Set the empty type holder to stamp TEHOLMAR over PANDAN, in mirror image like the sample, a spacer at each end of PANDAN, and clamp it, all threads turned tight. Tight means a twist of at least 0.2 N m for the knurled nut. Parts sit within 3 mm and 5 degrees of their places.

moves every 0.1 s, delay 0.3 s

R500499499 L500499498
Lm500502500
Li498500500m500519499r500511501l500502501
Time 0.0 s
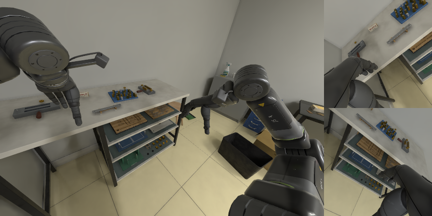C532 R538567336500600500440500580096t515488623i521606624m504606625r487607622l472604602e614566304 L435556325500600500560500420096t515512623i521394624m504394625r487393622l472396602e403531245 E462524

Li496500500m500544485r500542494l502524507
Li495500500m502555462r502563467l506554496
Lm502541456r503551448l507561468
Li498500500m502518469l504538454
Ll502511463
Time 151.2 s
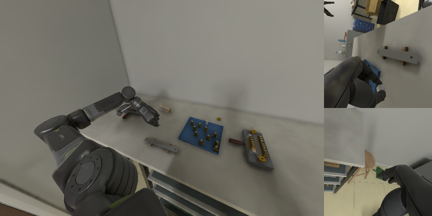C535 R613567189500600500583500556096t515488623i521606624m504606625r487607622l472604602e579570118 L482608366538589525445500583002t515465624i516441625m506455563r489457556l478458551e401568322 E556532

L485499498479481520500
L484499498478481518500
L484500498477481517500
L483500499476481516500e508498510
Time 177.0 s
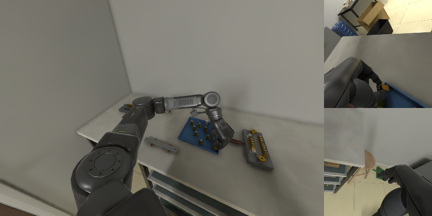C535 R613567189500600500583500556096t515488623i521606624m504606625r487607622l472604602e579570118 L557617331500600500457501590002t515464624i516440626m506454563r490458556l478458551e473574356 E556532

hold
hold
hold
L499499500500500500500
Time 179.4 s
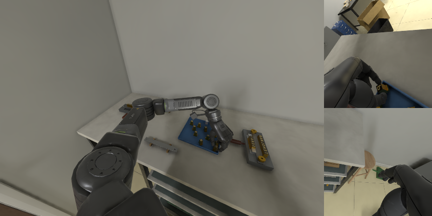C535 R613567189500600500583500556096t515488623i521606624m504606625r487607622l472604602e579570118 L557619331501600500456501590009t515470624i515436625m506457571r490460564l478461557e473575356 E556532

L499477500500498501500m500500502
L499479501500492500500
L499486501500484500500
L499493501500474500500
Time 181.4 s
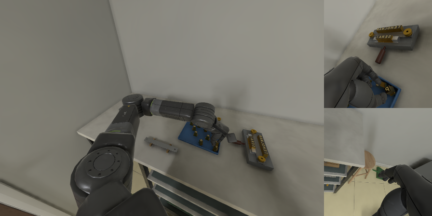C535 R613567189500600500583500556096t515488623i521606624m504606625r487607622l472604602e579570118 L557612332500600500410500456009t515470624i515436625m506457574r490460566l479462559e463569357 E556532

L501505499500501500500
L501510497
L501514497
L501514497
L501511499
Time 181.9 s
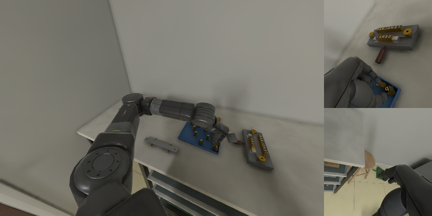C535 R613567189500600500583500556096t515488623i521606624m504606625r487607622l472604602e579570118 L557613332500600500410500457009t515470624i515436625m506457574r490460566l479462559e463569357 E556532

L500507500
hold
L499501500
hold
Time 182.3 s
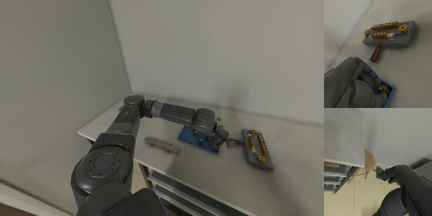C535 R613567189500600500583500556096t515488623i521606624m504606625r487607622l472604602e579570118 L557618331500600500410500457009t515470624i515436625m506457574r490460566l479462559e464571356 E556532

hold
Lt500495500i500504500
hold
Lt500495500i500504500
Lt500495500i501504500
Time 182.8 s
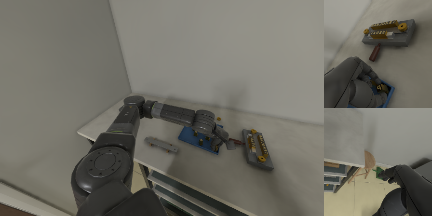C535 R613567189500600500583500556096t515488623i521606624m504606625r487607622l472604602e579570118 L557619331500600500410500457008t515470625i515437625m506457574r490460566l479462559e464572356 E556532

Lt500500499i500503500
Lt501495498i501505498m500500499r500500499l500499500
L500500501t501489496i501509496m500500497r500500497l500499498
Lt501484495i502512495
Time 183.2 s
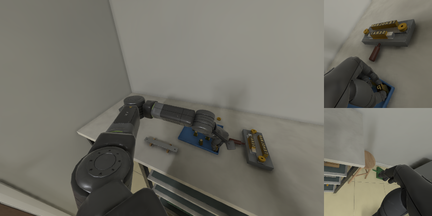C535 R613567189500600500583500556096t515488623i521606624m504606625r487607622l472604602e579570118 L557618331500600500410500457003t515466625i516440626m506457575r490460566l479462559e464572356 E556532

L500497500m500500497r500500497l501500497
L500492500t501486496i502512496m500500497r500500497l501499498
L500484500m500500497l501499498
L499475501m500500497r500500497l500500498
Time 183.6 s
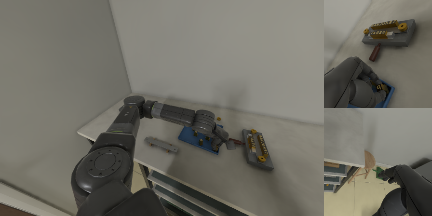C535 R613567189500600500583500556096t515488623i521606624m504606625r487607622l472604602e579570118 L557618331500600500410500457001t515465624i516441625m506456572r490460563l479461557e464572356 E556532

L495471504
L488472509501498500500m500500497r500499497l500500498
L476481517501496500500
L463490527501494499500m500500497r500499498l500499498
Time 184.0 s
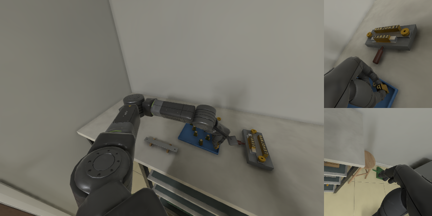C535 R613567189500600500583500556096t515488623i521606624m504606625r487607622l472604602e579570118 L557610332500600500410500457001t515464624i516440625m507456568r490460560l479460554e463569357 E556532

L453497534500492499500
L448499538500491499500t502487496m500500497r500499498
L446499539501491499500
L445499540501491499500m500499498l500499499
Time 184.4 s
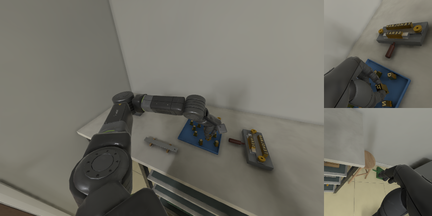C535 R613567189500600500583500556096t515488623i521606624m504606625r487607622l472604602e579570118 L544605341501600501413502451001t515464624i516440625m507456565r490459558l478459552e447565355 E556532

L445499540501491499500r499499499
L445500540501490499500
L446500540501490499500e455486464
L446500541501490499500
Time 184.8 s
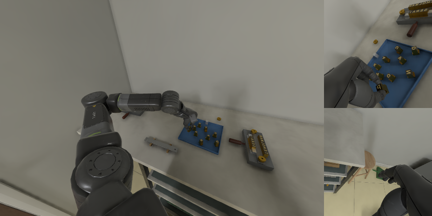C535 R613567189500600500583500556096t515488623i521606624m504606625r487607622l472604602e579570118 L523605357503600502420504440002t515464624i516440625m507455563r490458556l478458551e423558344 E556532

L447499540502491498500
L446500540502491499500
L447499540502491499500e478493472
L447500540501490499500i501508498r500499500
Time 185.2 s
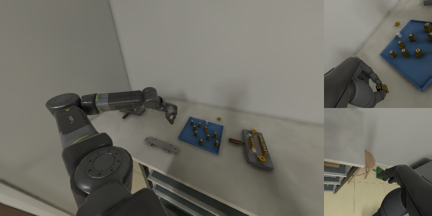C535 R613567189500600500583500556096t515488623i521606624m504606625r487607622l472604602e579570118 L502605373505600504429506430002t515464624i516440625m507455562r490458556l478458551e407552330 E556532

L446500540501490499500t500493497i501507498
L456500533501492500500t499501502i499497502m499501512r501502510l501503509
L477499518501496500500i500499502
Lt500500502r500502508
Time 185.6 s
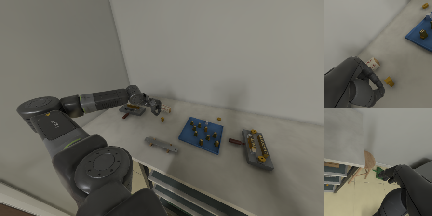C535 R613567189500600500583500556096t515488623i521606624m504606625r487607622l472604602e579570118 L480605389506600507439509422000t516458623i517447624m507455562r490457556l478458551e400550320 E556532

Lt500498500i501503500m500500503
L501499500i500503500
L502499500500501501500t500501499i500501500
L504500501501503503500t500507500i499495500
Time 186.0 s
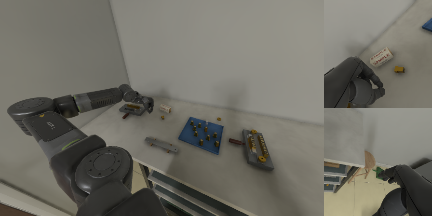C535 R613567189500600500583500556096t515488623i521606624m504606625r487607622l472604602e579570118 L474605393506600508441510420000t515459625i517446626m506456574r490460566l479461560e399549319 E556532

L511500501504509507500t500511500i499489500
L517500502507515511500t500511500i499489500
L524500502511521514500
L527500502514524516500
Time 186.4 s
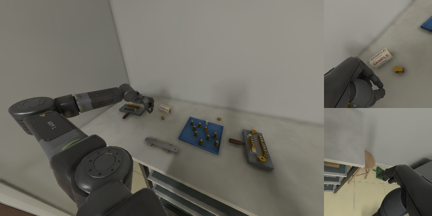C535 R613567189500600500583500556096t515488623i521606624m504606625r487607622l472604602e580570118 L475605394502600510437509423000t515465625i516442626m506457574r490460566l479461560e400549320 E556532

L528503502516526516500
L528507502518527516500
L525513502518525513500
L522519501516522510500
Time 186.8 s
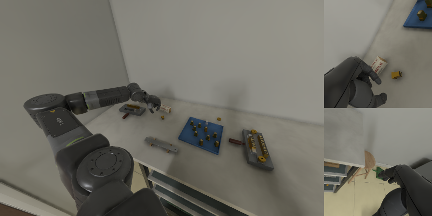C535 R613567189500600500583500556096t515488623i521606624m504606625r487607622l472604602e579570118 L484606395488595529415505447011t515471624i516435626m506457574r490460566l479461560e405550327 E556532

L516519501512516506500
L510515500508510503500
L505507500504505501500
hold
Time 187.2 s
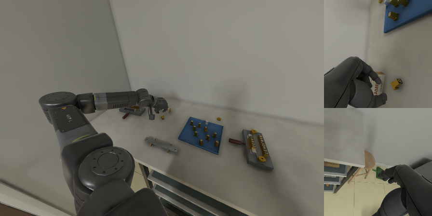C535 R613567189500600500583500556096t515488623i521606624m504606625r487607622l472604602e579570118 L493612396487584552403500476011t515472624i516435626m506457574r490460566l479461560e409551332 E556532

L501500500
hold
hold
hold
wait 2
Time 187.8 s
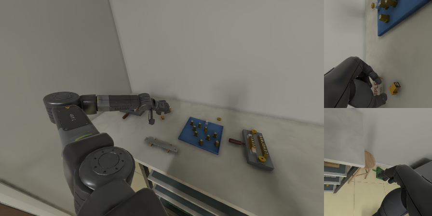C535 R613567189500600500583500556096t515488623i521606624m504606625r487607622l472604602e579570118 L494614397489582556402500480011t515472624i516435626m506457574r490460566l479461560e409551332 E556532

L502500501
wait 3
L501503500
L501508500501499500500
L501511500
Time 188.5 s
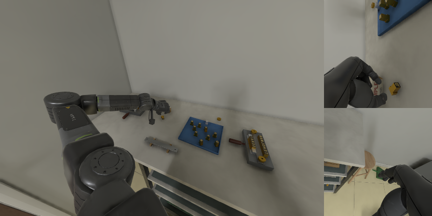C535 R613567189500600500583500556096t515488623i521606624m504606625r487607622l472604602e579570118 L494614397489582556402500480011t515472624i516435626m506457574r490460566l479461560e410551332 E556532

L502512500500499501500
L501512500500499501500
L501512500
L500509500
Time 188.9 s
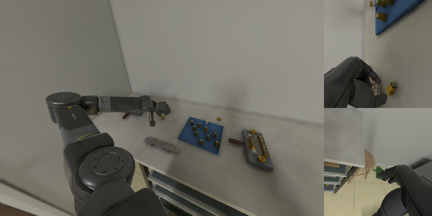C535 R613567189500600500583500556096t515488623i521606624m504606625r487607622l472604602e579570118 L494618397487582556402500479011t515472624i516435626m506457574r490460566l479461560e410552333 E556532

L501506500
hold
hold
hold
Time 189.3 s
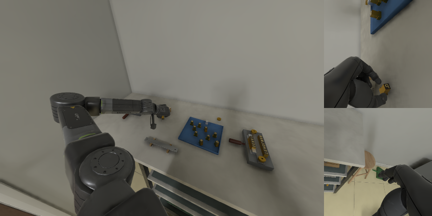C535 R613567189500600500583500556096t515488623i521606624m504606625r487607622l472604602e579570118 L494621397487581556402500478011t515472624i516435626m506457574r490460566l479461560e411553334 E556532

L500500500
L500502500
L500504500
L501505500
L501504501
L501502501
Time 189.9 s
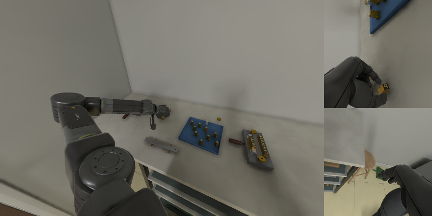C535 R613567189500600500583500556096t515488623i521606624m504606625r487607622l472604602e579570118 L494622397487581556402500478011t515472624i516435626m506457574r490460566l479461560e411553334 E556532

hold
hold
hold
hold
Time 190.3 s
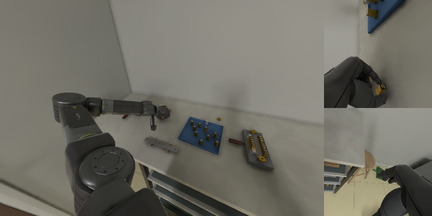C535 R613567189500600500583500556096t515488623i521606624m504606625r487607622l472604602e579570118 L494624397487582556402500478011t515472624i516435626m506457574r490460566l479461560e412553335 E556532

Lt500495500i500506500
Lt500494500
Li500507500
Lt500495500i501507500
Lt500498499i501504498
Lt501492497i502509496m500500498r500500499l500499498
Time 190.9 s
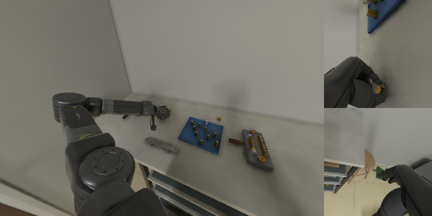C535 R613567189500600500583500556096t515488623i521606624m504606625r487607622l472604602e579570118 L494624397487582556402500478004t515467624i516440626m506457574r490460566l479461560e412553335 E556532

L501500500t501487495i502513494m500500497r500500497l501500497
Lt501485495i502513495m500500497l501500497
L501499500m500500497r500500497l501499497
L501497500m500500497r500500497l501500497
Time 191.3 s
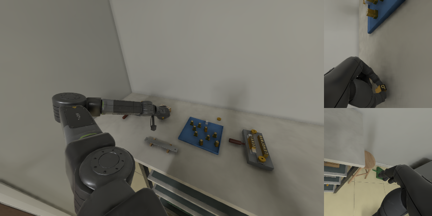C535 R613567189500600500583500556096t515488623i521606624m504606625r487607622l472604602e579570118 L494624397487582556402500478002t515467624i516443625m506456573r490460565l479461558e412553335 E556532

L501495500t502486496m500500497l500500498
L501492500m500500497r500500497l500500498
L501489500
L501487500m500500497r500499497l500499498e497501497
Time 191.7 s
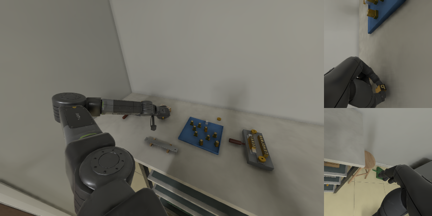C535 R613567189500600500583500556096t515488623i521606624m504606625r487607622l472604602e579570118 L494623396487582556402500478002t515466624i516443625m506456569r490460561l479461555e412553335 E556532

L501484500
L501477500m500500497l500499498
L501473500498500500500m500500497r500499499
L503474499495500499500
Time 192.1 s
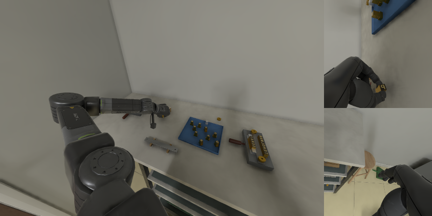C535 R613567189500600500583500556096t515488623i521606624m504606625r487607622l472604602e579570118 L494618397487582556402500478002t515466624i516442625m506456566r490459558l479460553e410553333 E556532

L505480498491500498500
L509489497485499496500m500499499r499499499l500499499
L511495496479499495500
L513498495474500494500
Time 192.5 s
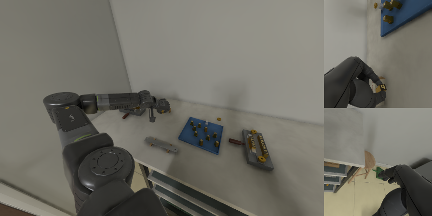C535 R613567189500600500583500556096t515488623i521606624m504606625r487607622l472604602e579570118 L495609396488585551402500478002t515466624i516442625m506456563r490458557l478459551e410551332 E556532

L514498495473500494500
L514499494472500493500
L514499493472500493500
L514499493472500493500
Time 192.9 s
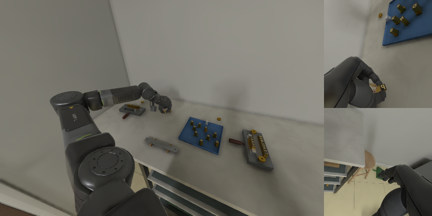C535 R613567189500600500583500556096t515488623i521606624m504606625r487607622l472604602e579570118 L499608393495597522403500478003t515466624i516442625m506455563r490458556l478458551e414554337 E556532

L514499494472500494500
L514500494472500494500
L514500494472500493500
L513501493473500494500
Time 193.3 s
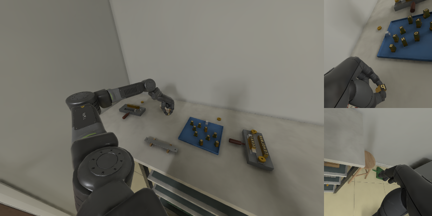C535 R613567189500600500583500556096t515488623i521606624m504606625r487607622l472604602e579570118 L505608389503599484402500478003t515466624i516442625m506455563r490458556l478458551e422558343 E556532

L513502493472499494500
L514504493472499494500
L513508494473500494500
L512512494477500494500
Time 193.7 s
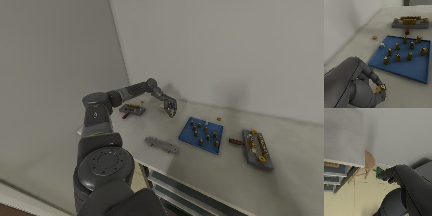C535 R613567189500600500583500556096t515488623i521606624m504606625r487607622l472604602e579570118 L510608385511585449402500478003t515466624i516442625m506455563r490458556l478458551e431562348 E556532

L509514495481500496500
L506511496488500497500
L503509497493500499500
L501510498
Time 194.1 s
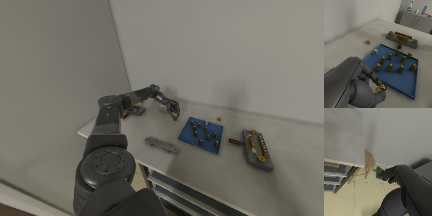C535 R613567189500600500583500556096t515488623i521606624m504606625r487607622l472604602e579570118 L515612381517563424402500478003t515466624i516442625m506455563r490458556l478458551e441569352 E556532

L501513499
L501513500
L501510500
L500507500
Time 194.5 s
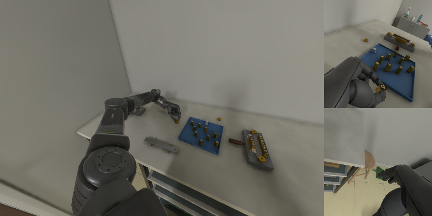C535 R613567189500600500583500556096t515488623i521606624m504606625r487607622l472604602e579570118 L516616381518558420402499478003t515466624i516442625m506455563r490458556l478458551e444572353 E556532

L500503500t503486495i502512496r500499500
L500501500
hold
hold
